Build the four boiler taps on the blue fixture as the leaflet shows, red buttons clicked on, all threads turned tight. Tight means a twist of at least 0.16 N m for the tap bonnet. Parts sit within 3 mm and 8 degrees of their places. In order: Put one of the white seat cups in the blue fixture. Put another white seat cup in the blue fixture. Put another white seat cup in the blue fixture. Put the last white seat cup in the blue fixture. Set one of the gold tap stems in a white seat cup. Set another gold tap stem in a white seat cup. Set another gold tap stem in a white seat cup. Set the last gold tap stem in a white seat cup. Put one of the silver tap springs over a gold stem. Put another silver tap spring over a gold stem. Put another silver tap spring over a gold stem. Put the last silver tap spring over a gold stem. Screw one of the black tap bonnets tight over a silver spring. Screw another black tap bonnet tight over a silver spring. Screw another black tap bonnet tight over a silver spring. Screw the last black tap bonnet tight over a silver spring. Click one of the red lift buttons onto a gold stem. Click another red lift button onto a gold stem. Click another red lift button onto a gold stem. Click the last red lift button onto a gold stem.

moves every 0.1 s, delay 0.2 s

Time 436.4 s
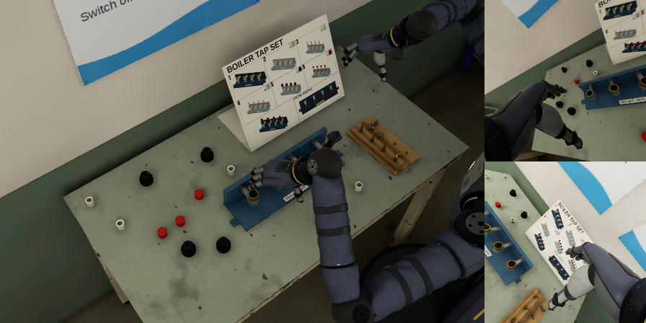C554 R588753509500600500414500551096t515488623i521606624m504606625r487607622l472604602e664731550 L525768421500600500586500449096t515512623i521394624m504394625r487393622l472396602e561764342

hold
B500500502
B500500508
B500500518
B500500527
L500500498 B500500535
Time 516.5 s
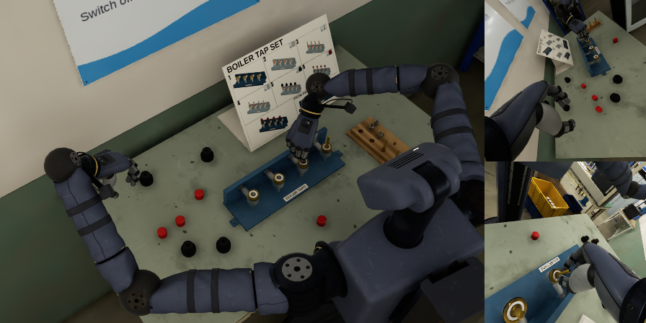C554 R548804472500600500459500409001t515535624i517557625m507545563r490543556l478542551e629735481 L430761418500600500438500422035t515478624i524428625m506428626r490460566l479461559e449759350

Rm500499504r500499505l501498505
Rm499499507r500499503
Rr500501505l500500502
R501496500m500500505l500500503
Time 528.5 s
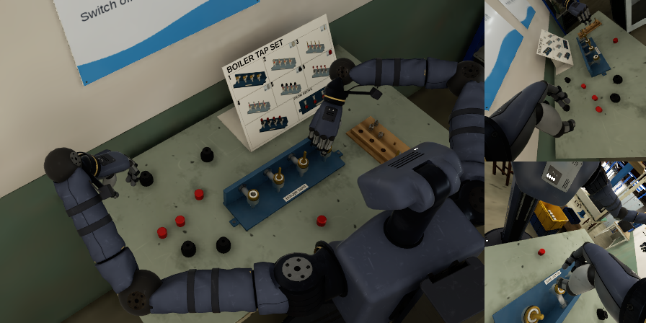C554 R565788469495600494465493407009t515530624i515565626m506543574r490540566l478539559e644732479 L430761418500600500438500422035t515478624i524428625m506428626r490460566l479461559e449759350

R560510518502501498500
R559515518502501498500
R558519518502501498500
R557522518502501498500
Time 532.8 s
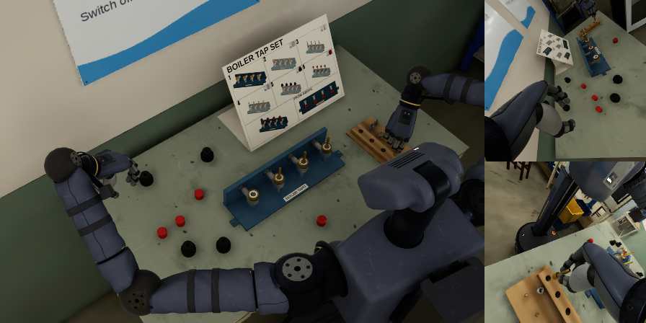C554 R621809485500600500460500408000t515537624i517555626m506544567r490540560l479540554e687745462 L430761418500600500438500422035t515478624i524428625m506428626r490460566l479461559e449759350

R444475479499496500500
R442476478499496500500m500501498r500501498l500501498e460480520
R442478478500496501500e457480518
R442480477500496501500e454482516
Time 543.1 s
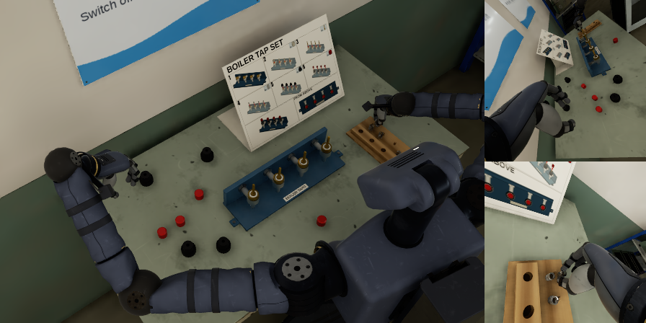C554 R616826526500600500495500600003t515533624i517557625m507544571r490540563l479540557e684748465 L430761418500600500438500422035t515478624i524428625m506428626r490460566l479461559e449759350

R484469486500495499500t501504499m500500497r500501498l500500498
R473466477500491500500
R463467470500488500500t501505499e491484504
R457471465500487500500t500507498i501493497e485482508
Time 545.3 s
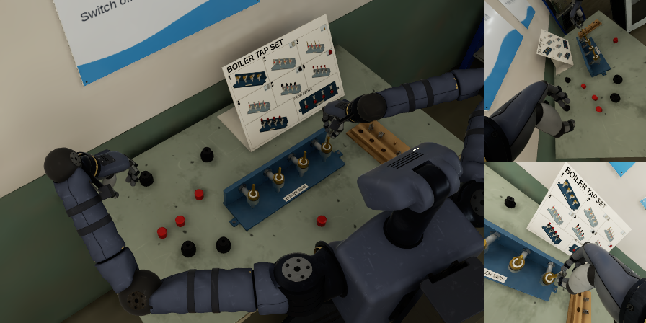C554 R567792486500600500446500584004t515532625i516558626m507544567r490542560l478540554e661728474 L430761418500600500438500422035t515478624i524428625m506428626r490460566l479461559e449759350

R499507501
R500511500
R500515500
R500518500
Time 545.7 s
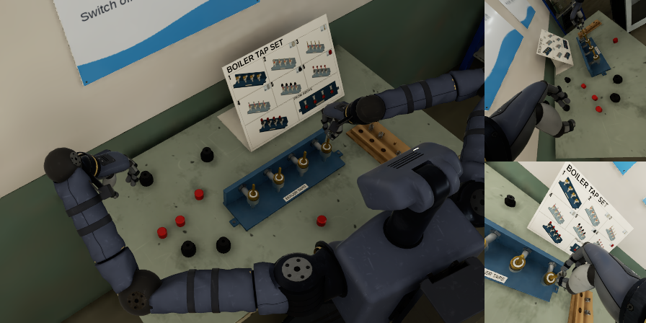C554 R567794486500600500446500584004t515532625i516558626m507544567r490542560l478540554e660730474 L430761418500600500438500422035t515478624i524428625m506428626r490460566l479461559e449759350

R500519500
R500517500
R500512500
R500506500
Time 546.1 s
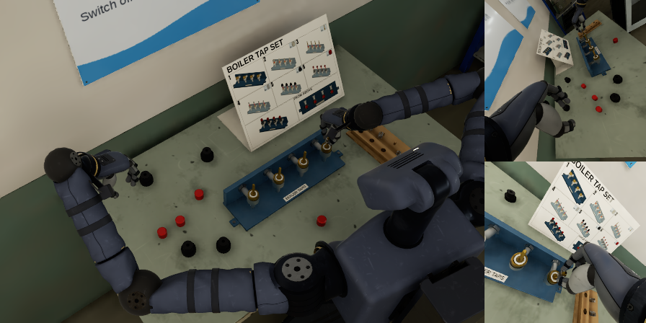C554 R567802486500600500446500584004t515532625i516558626m507544567r490542560l478540554e659733476 L430761418500600500438500422035t515478624i524428625m506428626r490460566l479461559e449759350

hold
hold
Rt501504499i501496499m500500501
Rt500501500i500499500
Rt500499500i500501500m500500499
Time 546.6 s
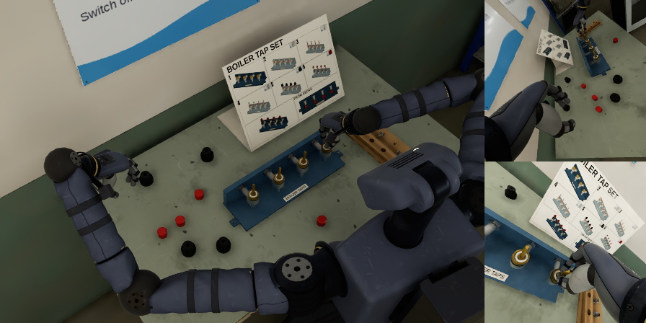C554 R567805486500600500446500584004t515532625i516558626m507544567r490542560l478540554e658735477 L430761418500600500438500422035t515478624i524428625m506428626r490460566l479461559e449759350

Rt500498500i500502500m500500499
Rt500497500i500503500
Rt500496500i499504500
Rt500495500i499508499m500499503r500500502l500500502
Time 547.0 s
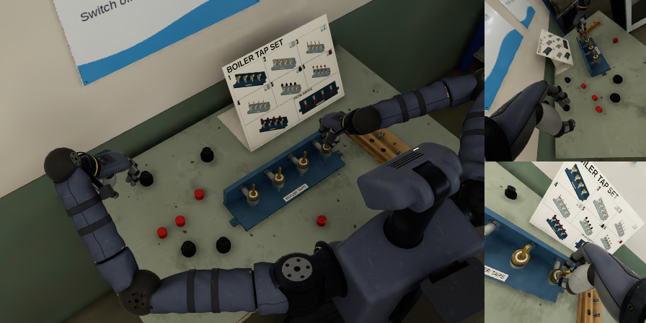C554 R567805486500600500446500584006t515531625i516559626m507544566r490542560l478540554e658735477 L430761418500600500438500422035t515478624i524428625m506428626r490460566l479461559e449759350

Rt500497500i499506499m500498504r500500503l501498503
Rt500499500r500501503
Rm499499503r500500502l501499503
Rr500500502
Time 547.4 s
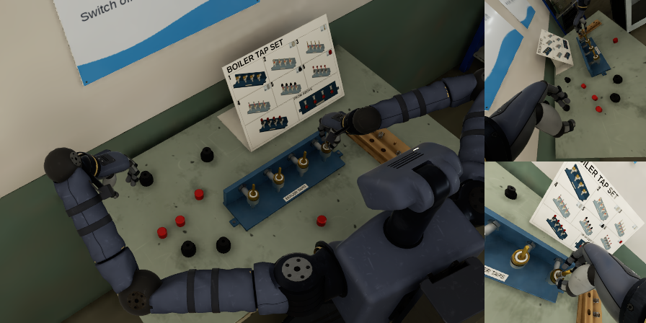C554 R567805486500600500446500584013t515526625i515566625m507543569r490542561l478540556e658735477 L430761418500600500438500422035t515478624i524428625m506428626r490460566l479461559e449759350

R501494500m500500502
R503487501m500501502r500500502l500500501
R506485505500501500500r500499501
R511488509500502500500r500499501e512493494
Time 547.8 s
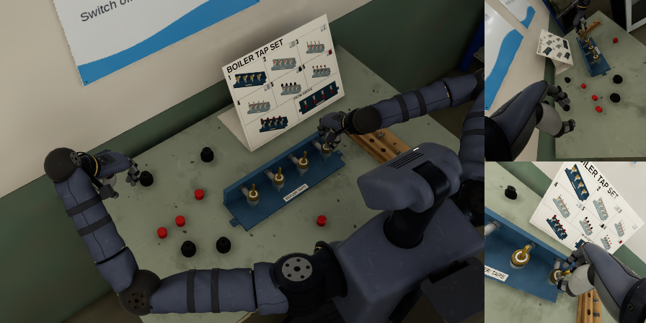C554 R567804486500600500446500584013t515526625i515567625m506542572r490542564l479539558e659735476 L430761418500600500438500422035t515478624i524428625m506428626r490460566l479461559e449759350

R521496517500503500500m500501501r500499501l500501501
R531503525500504500500m500501501
R540512532500505500500
R546518537500506500500
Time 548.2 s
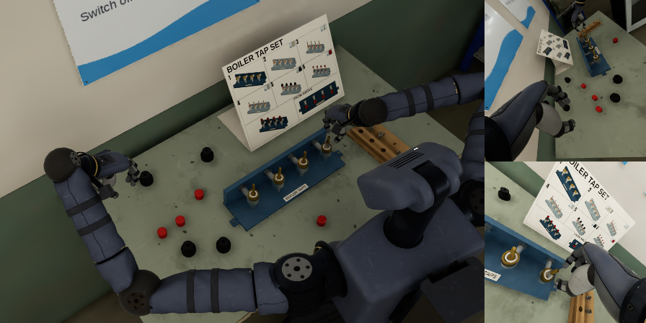C554 R572799490500600500448500586014t515526625i515567625m506543573r490541565l479539559e664733474 L430761417500600500438500422035t515478624i524428625m506428626r490460566l479461559e449759350

R548521539500507500500
R547522538500507500500e529514483
R545523536500506500500e523512485
R542522534501506500500e517511488
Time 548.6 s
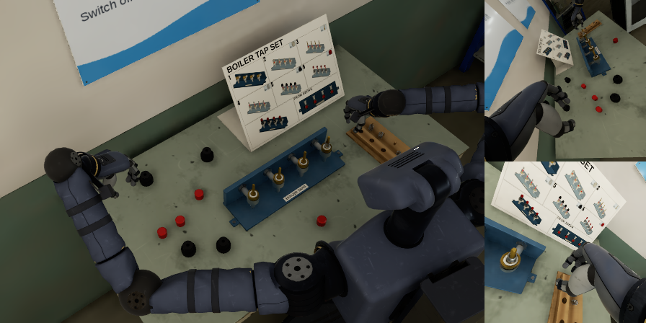C554 R591806505500600500456500590014t515526625i515567625m506543574r490541566l478539560e680741467 L430761418500600500438500422035t515478624i524428625m506428626r490460566l479461559e449759350

R533522526501505499500e512510492
R522521518500503500500
R511518509500502500500
R505514504
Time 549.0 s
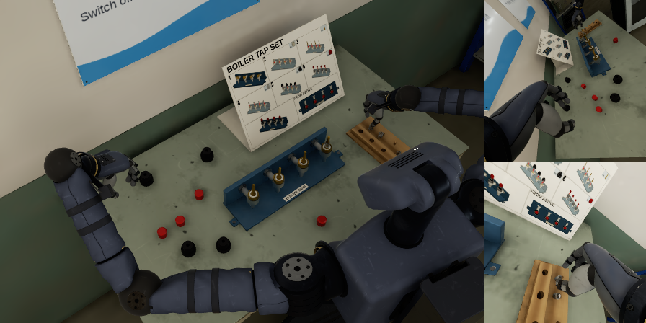C554 R608816519500600500464500593014t515526625i515567625m506543574r490541566l478539560e687745462 L430761418500600500438500422035t515478624i524428625m506428626r490460566l479461559e449759350

R501507500
R500502500
hold
hold
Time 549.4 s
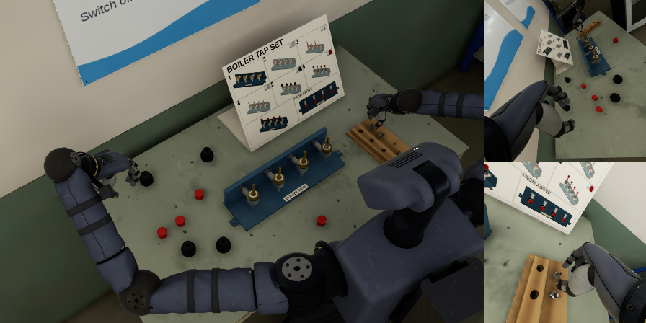C554 R611822522500600500465500594014t515526625i515567625m506543574r490541566l478539560e687747462 L430761418500600500438500422035t515478624i524428625m506428626r490460566l479461559e449759350

hold
R500506500
R500513500
R500515500e497508503
R500513500e500509501
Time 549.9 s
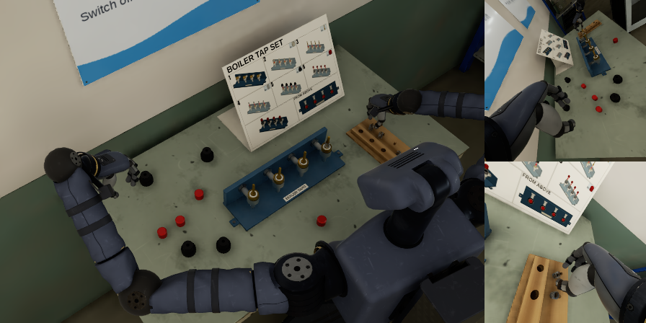C554 R611823522500600500465500594014t515526625i515567625m506543574r490541566l478539560e687748462 L430761418500600500438500422035t515478624i524428625m506428626r490460566l479461559e449759350

hold
R500502499
hold
hold
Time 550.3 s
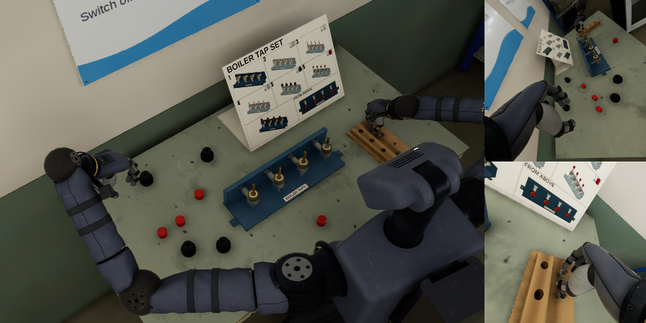C554 R611828522500600500465500594014t515526625i515567625m506543574r490541566l478539560e687751463 L430761418500600500438500422035t515478624i524428625m506428626r490460566l479461559e449759350

Rt500505500i501496500
Rt500506500i501495500
Ri500495500
Rt500506500i500495500
